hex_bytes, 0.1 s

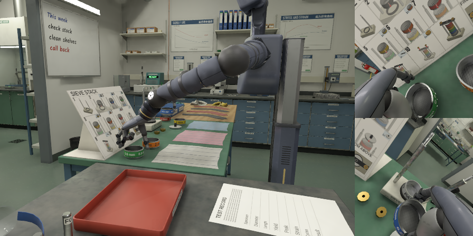R -58 205 1431, 0 100 0, -97 0 26, 70, tips 15 5 125, 24 90 126, 6 91 125, -10 43 56, -22 42 51. L -171 283 936, 0 100 0, 97 0 -25, 96, tips 15 9 124, 23 -103 125, 6 -104 125, -10 -40 66, -21 -39 59. Base. Camera 1150, 0 18 98, 100 -1 0

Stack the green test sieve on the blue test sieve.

80D8BC8058008008006CD8008008008008008008008008008008008008008008007FB80081D800800800000800800800800800800800800800800800800800800800800800800
